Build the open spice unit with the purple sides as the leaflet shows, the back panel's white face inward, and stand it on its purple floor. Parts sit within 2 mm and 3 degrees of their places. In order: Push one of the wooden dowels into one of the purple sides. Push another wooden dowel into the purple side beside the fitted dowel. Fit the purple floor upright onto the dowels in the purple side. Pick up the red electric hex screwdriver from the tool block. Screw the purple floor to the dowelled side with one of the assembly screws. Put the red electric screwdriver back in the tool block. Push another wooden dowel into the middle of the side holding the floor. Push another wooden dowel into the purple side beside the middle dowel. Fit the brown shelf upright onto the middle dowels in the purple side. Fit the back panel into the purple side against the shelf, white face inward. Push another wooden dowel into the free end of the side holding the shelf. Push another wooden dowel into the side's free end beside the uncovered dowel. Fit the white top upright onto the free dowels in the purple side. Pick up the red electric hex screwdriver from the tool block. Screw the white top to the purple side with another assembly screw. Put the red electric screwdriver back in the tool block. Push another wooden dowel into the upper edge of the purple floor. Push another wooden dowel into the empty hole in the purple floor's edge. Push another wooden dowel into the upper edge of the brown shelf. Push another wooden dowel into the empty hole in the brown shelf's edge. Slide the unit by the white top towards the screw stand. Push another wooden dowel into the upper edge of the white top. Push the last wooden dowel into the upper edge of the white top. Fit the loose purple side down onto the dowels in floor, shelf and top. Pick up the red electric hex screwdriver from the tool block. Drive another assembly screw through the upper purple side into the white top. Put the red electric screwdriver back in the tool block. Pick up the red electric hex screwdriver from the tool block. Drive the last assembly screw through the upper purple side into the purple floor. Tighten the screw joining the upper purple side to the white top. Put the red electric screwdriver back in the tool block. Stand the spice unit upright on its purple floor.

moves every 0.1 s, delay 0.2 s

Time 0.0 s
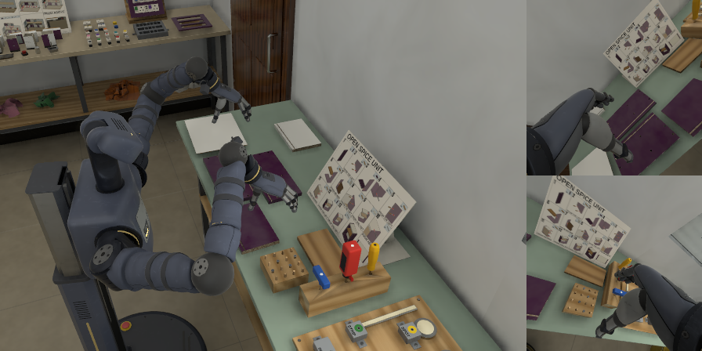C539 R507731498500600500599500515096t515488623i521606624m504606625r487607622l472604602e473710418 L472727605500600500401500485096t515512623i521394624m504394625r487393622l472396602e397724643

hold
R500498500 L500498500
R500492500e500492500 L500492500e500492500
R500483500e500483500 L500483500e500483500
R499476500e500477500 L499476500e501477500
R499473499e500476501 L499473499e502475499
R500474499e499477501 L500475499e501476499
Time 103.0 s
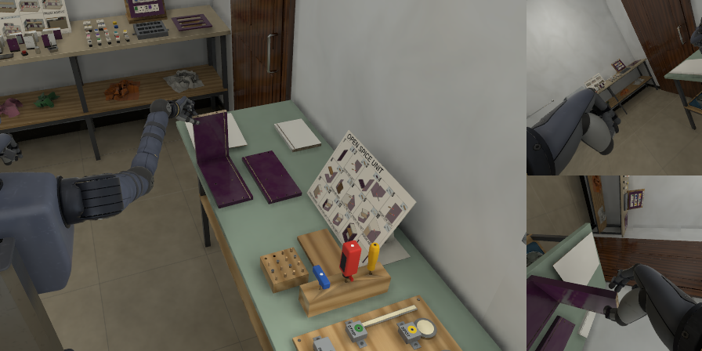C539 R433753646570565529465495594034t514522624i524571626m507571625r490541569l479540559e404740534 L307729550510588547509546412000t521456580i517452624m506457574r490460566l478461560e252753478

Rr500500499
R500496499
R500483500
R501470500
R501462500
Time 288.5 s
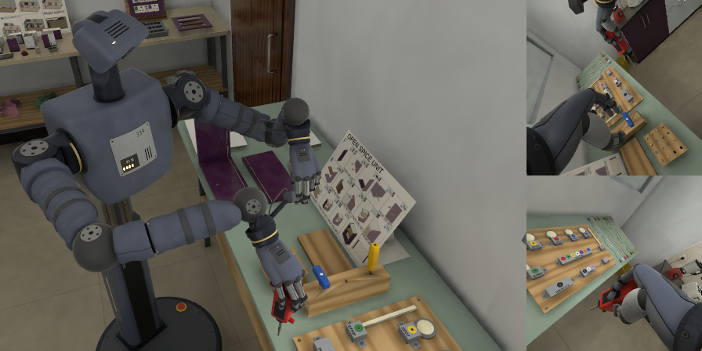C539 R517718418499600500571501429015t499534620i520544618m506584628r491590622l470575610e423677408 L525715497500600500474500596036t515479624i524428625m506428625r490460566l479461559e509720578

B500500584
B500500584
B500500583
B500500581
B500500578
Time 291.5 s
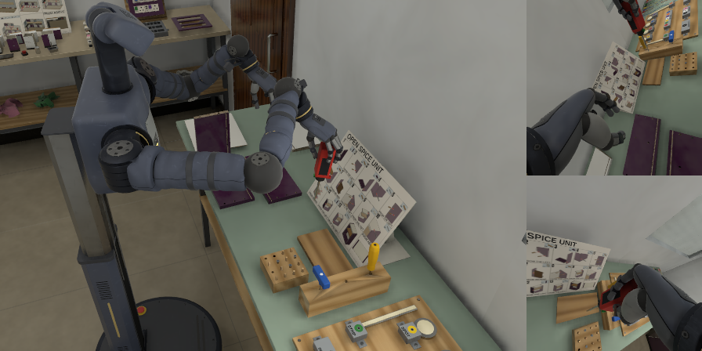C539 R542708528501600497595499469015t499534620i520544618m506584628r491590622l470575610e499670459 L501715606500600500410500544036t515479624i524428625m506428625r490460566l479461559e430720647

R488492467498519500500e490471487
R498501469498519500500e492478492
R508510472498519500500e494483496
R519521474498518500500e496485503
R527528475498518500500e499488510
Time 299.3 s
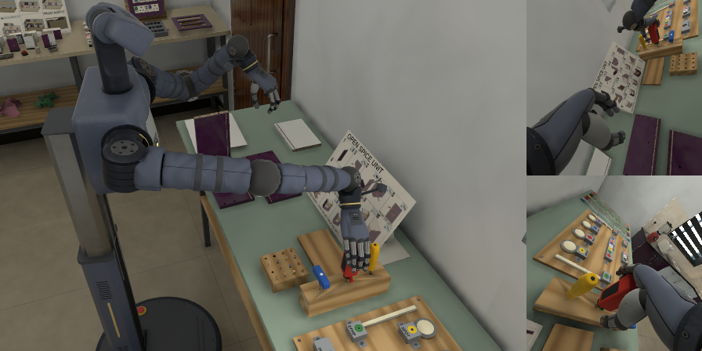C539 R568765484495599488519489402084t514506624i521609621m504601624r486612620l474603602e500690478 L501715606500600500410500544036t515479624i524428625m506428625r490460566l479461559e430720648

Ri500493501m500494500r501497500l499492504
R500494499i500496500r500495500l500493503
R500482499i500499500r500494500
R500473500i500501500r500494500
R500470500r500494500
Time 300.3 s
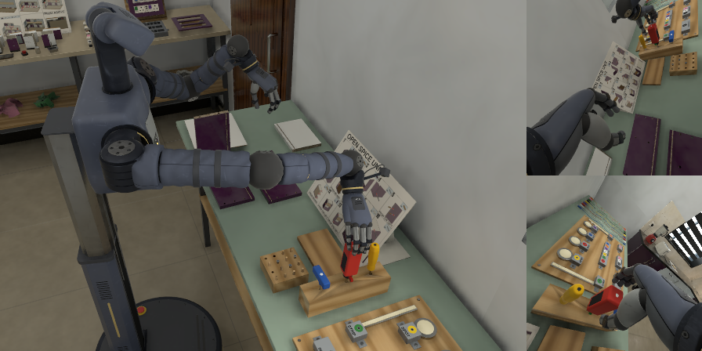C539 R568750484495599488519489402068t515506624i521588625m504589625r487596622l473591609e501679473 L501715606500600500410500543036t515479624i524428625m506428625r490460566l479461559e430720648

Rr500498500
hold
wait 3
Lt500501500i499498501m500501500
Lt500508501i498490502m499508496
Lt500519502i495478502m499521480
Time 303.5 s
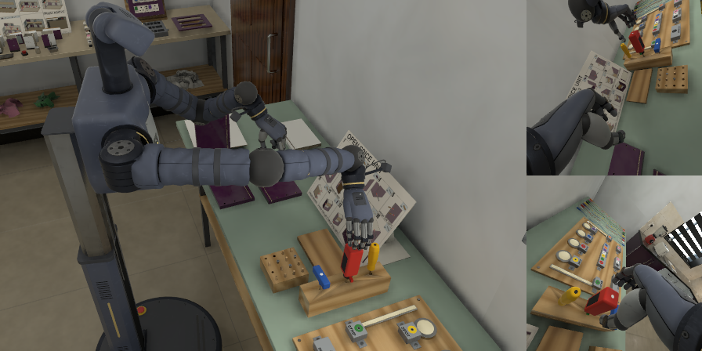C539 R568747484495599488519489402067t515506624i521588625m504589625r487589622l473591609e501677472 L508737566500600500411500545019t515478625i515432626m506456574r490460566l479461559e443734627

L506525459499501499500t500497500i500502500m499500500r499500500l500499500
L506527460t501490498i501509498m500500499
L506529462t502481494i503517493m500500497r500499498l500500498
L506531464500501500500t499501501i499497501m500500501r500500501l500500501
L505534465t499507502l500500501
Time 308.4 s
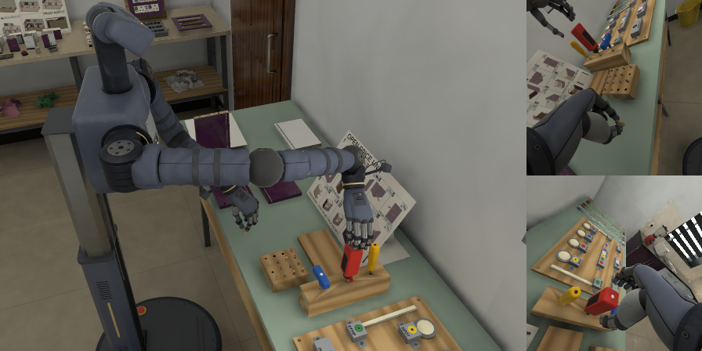C539 R568747484495599488519489402067t515506624i521588625m504589625r487589622l473591609e501677472 L486783528501600499413501548000t515465624i516445626m506456573r490460565l479461558e420753609

L479504547
L491505551
L499505553
L503505554
L504504553e492459542
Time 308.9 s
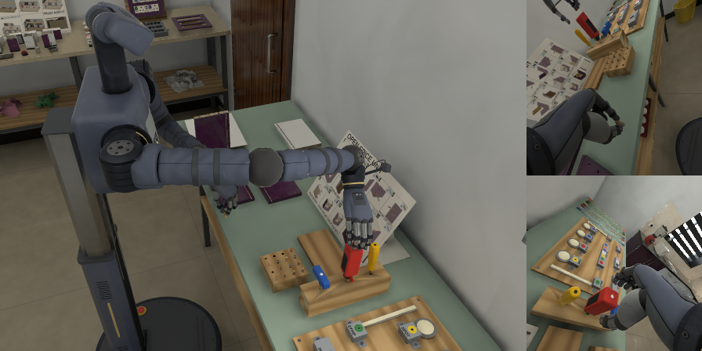C539 R568747484495599488519489402067t515506624i521588625m504589625r487589622l473591609e501677472 L468785552501600499413501549000t515465624i516445626m506456573r490460565l479461558e403744632

L504504553
L504504554
L504505554
L504505554
L504505554
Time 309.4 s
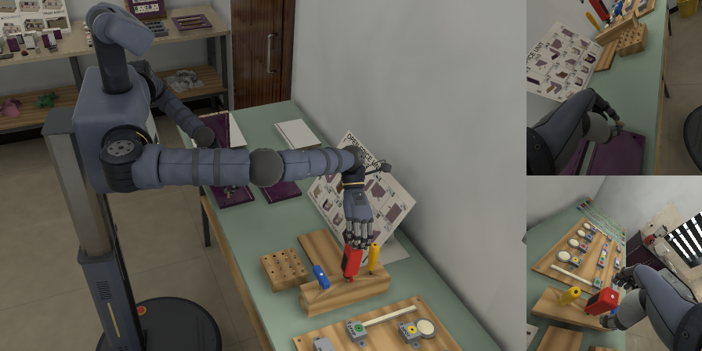C539 R568747484495599488519489402067t515506624i521588625m504589625r487589622l473591609e501677472 L470788581500600499413501549000t515465624i516445626m506456573r490460565l479461558e397722653

L504505553500500501500
L503506550
L503512537
L502518521
L500514508
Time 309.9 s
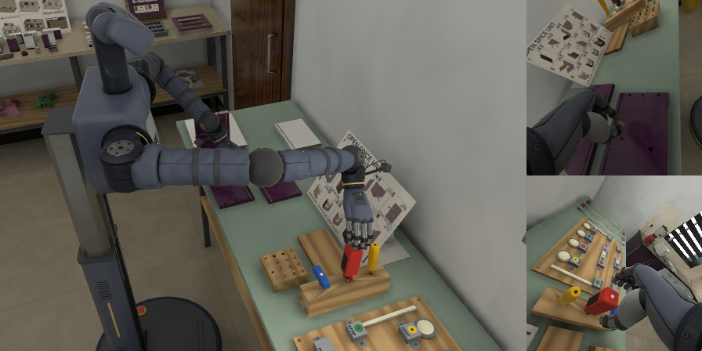C539 R568747484495599488519489402067t515506624i521588625m504589625r487589622l473591609e501677472 L471790607500600499413500549000t515465624i516445626m506456573r490460565l479461558e395702662

hold
L500500500
hold
hold
hold
hold
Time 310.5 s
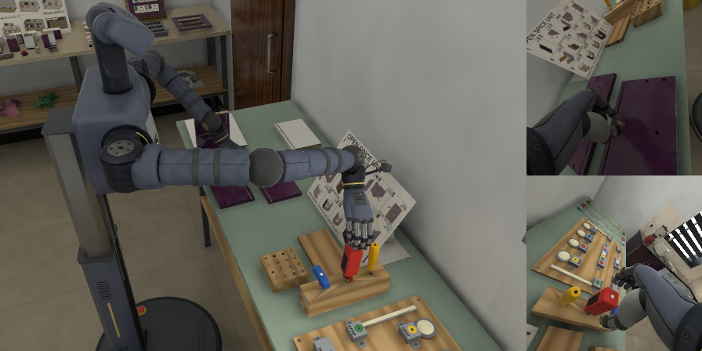C539 R568747484495599488519489402067t515506624i521588625m504589625r487589622l473591609e501677472 L472796615500600499413500549000t515465624i516445626m506456573r490460565l479461558e396702662

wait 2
L500504499
L501507499
L501508500
L501507500
hold
L500500500t500498500
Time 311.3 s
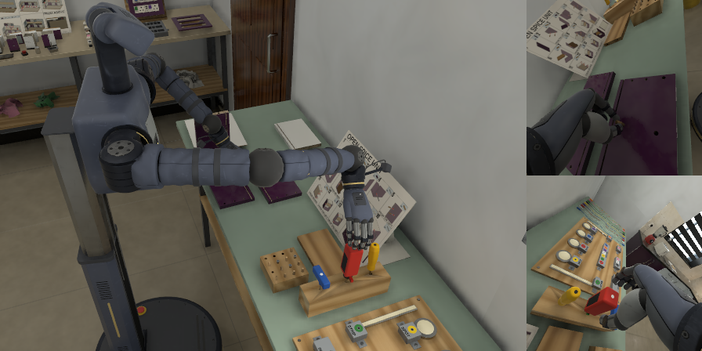C539 R568747484495599488519489402067t515506624i521588625m504589625r487589622l473591609e501677472 L472798615499600499413500549000t515465624i516445626m506456573r490460565l479461558e396704662

L500494500
L500489500
L500491500
hold
Li500501500
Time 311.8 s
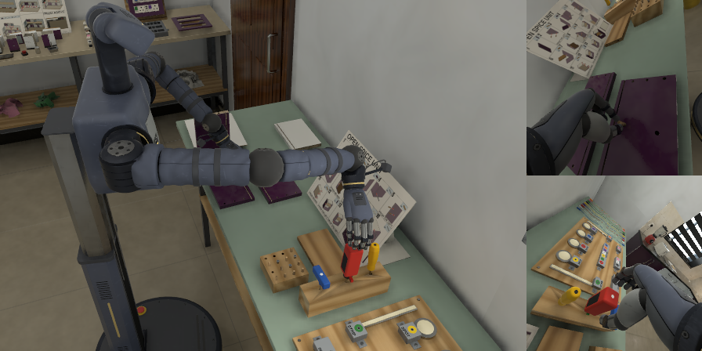C539 R568747484495599488519489402067t515506624i521588625m504589625r487589622l473591609e501677472 L472796615500600499413500549000t515465624i516446625m506456573r490460565l479461558e396703662

Lt500497500i500502500m500500502r500500502l500500501
Lt500495500i500503500
Lt500499500m500500501
Li500501500r500499500
Li500500499r500500499
Lt500501500i500498500
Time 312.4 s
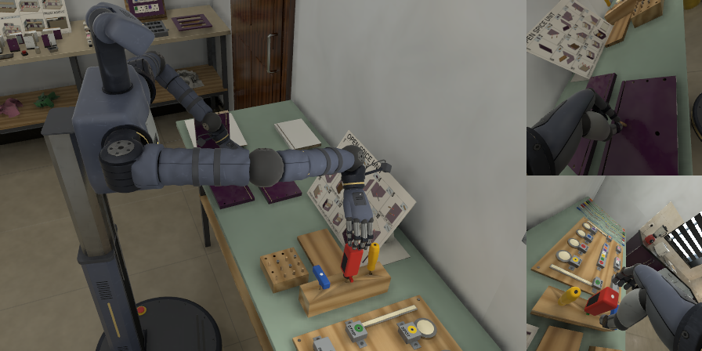C539 R568747484495599488519489402067t515506624i521588625m504589625r487589622l473591609e501677472 L472796615500600499413500549000t515462625i516448626m506456574r490460566l478461559e396702662

Lt500502500i500497500
Lt500504500i499496500
Lt500505500i499495500
Lt500505500i499492500
Li499493500r500500501
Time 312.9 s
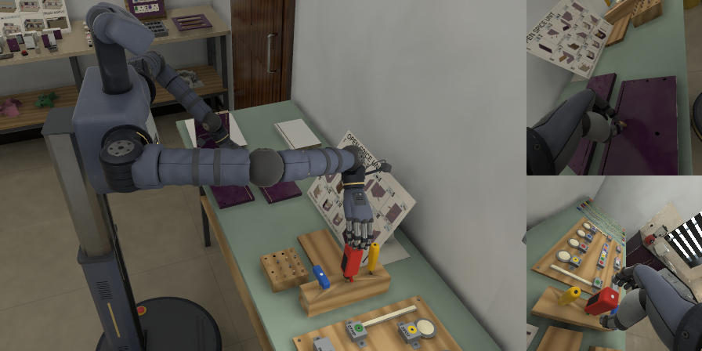C539 R568747484495599488519489402067t515506624i521588625m504589625r487589622l473591609e501677472 L472796615499600499413500549000t515465625i516445625m506456574r490460565l478461559e396702662

hold
hold
L499499500
L495496502
L492494504
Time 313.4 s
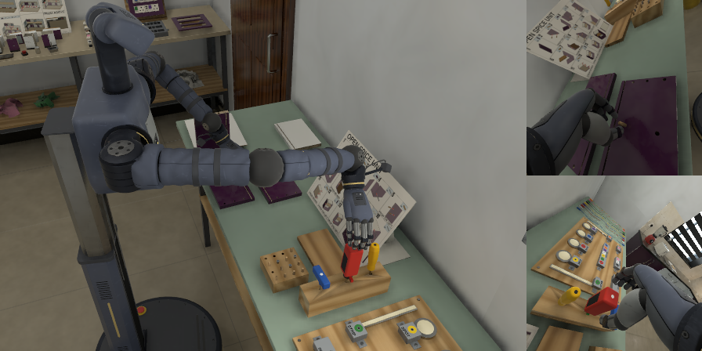C539 R568747484495599488519489402067t515506624i521588625m504589625r487589622l473591609e501677472 L472796615499600499413500549008t515470625i515437625m506456574r490460566l478461559e396702662

L491498505
L491504504
L493509503
L495511501501500501500
L494512501501500502500
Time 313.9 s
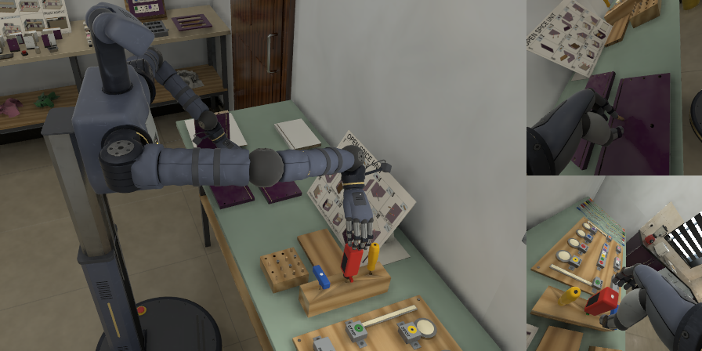C539 R568747484495599488519489402067t515506624i521588625m504589625r487589622l473591609e501677472 L468796617500600499413500549009t515470625i515436625m506456574r490460566l478461559e394699663

L491512501501500503500
L491511501
hold
Li500504500
Li501504500
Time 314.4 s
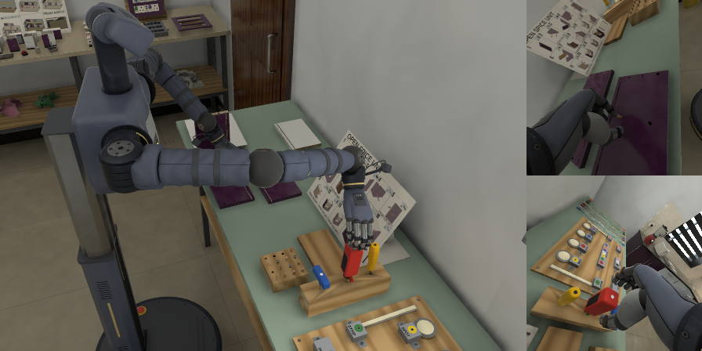C539 R568747483495599488519489402067t515506624i521588625m504589625r487589622l473591609e501677472 L467797617500600500413500549010t515470625i515434626m506456574r490460566l478461559e394700663

Li501505500
hold
L494507500i501506499
L498493498500500502500i501506499
L504479492500500500500i501507499
L511478475i500503499
L510487456i499498500
L510494447
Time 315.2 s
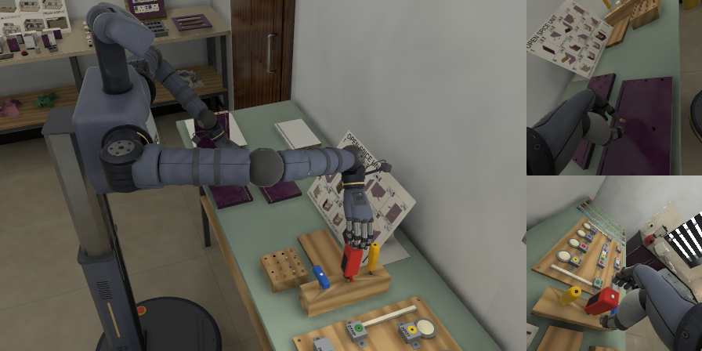C539 R568747484495599488519489402067t515506624i521588625m504589625r487589622l473591609e501677472 L469792615500600500412500548007t515470625i516440625m506456574r490460566l478461559e393698663

L511496447
L511497447i500498500
L510496448
L510496448e520541472
L512497448
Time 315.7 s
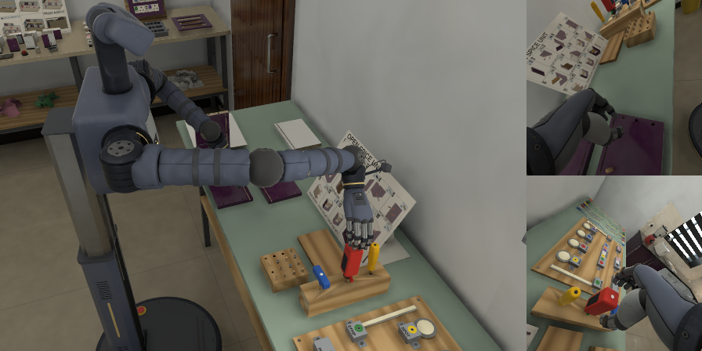C539 R568747484495599488519489402067t515506624i521588625m504589625r487589622l473591609e501677472 L474789587500600500412500548008t515470625i515438625m506456574r490460566l478461559e398718656

L516497449
L521497451
L526497454
L530497456
L534497458
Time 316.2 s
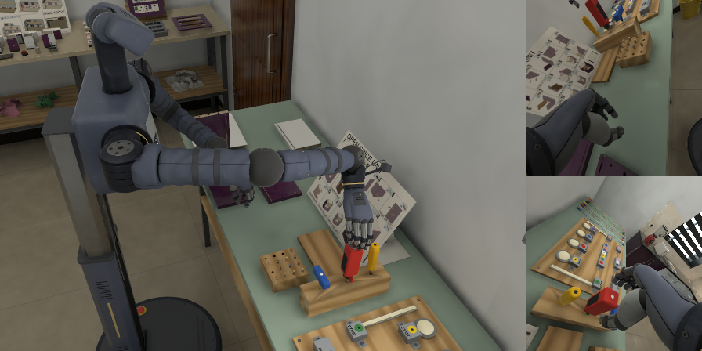C539 R568747484495599488519489402067t515506624i521588625m504589625r487589622l473591609e501677472 L483787560500600500413500548009t515470625i516437625m506456574r490460566l478461559e411739638

L535496460
L536496461
L536497461500500499500
L536497461
L535497461
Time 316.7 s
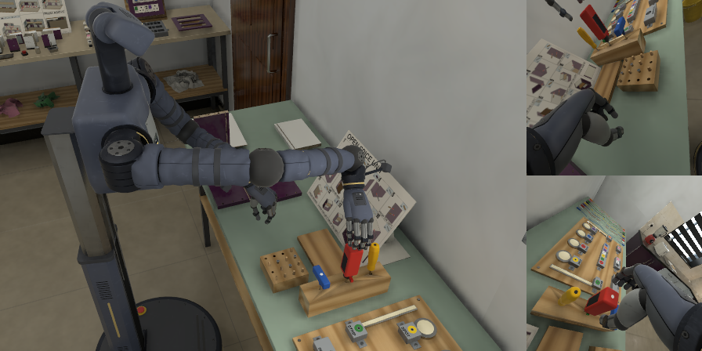C539 R568747484495599488519489402067t515506624i521588625m504589625r487589622l473591609e501677472 L502786538500600500413500549009t515470625i516437625m506456574r490460566l478461559e430747615

L536497460e533490460
L534498462
L526506472
L516514483500500499500
L507511493
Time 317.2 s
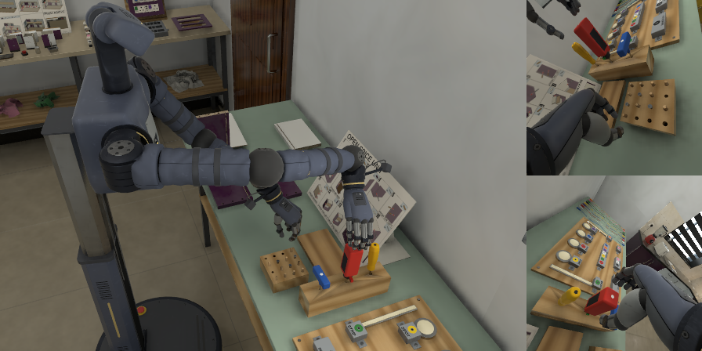C539 R568747484495599488519489402067t515506624i521588625m504589625r487589622l473591609e501677472 L521785517500600500413500549009t515470625i516437625m506456574r490460566l478461559e448744593

hold
hold
hold
hold
hold
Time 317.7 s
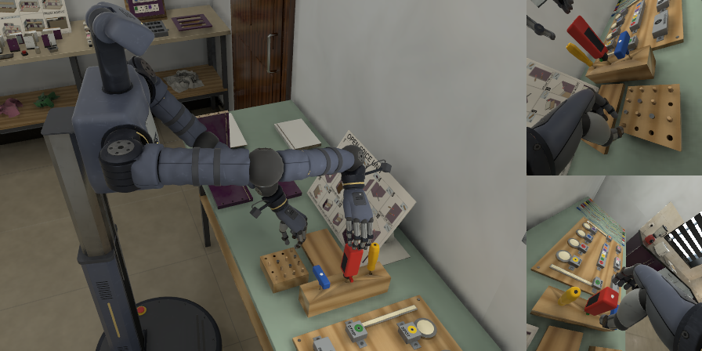C539 R568747484495599488519489402067t515506624i521588625m504589625r487589622l473591609e501677472 L524788515501600500413500549009t515470625i516437625m506456574r490460566l478461559e451743587

hold
hold
hold
L501507500
L502513501500501501500
L501514501
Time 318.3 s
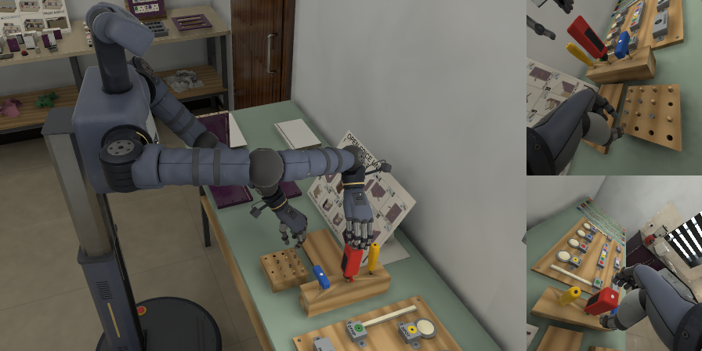C539 R568747484495599488519489402067t515506624i521588625m504589625r487589622l473591609e501677472 L524788515501600500413501549009t515470625i516437625m506456574r490460566l478461559e451743588

L500511500
L499507500
L500503500
hold
Lt500494500i500504501
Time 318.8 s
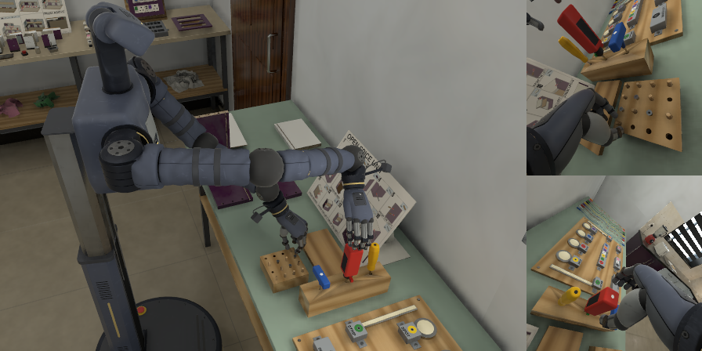C539 R568747484495599488519489402067t515506624i521588625m504589625r487589622l473591609e501677472 L525794515500600500413500549009t515470625i516437625m506456574r490460566l478461559e450743587

hold
Lt500493500i500505500
Lt500494500i501508500
Lt500499499i501508499
Li501509499
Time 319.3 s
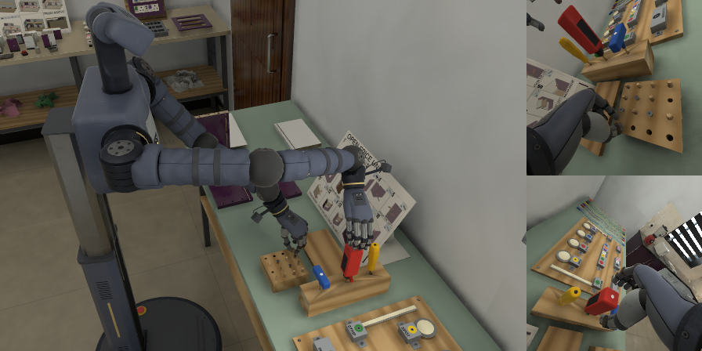C539 R568747484495599488519489402067t515506624i521588625m504589625r487589622l473591609e501677472 L525794514500600500413500549002t515465625i515440626m506456574r490460566l478461559e450743586

L499498501t501496499i501504498r500500499
L499492501m500500499l501500499
L500481501i500501499
L499470501r500500499
L490472510m500500499
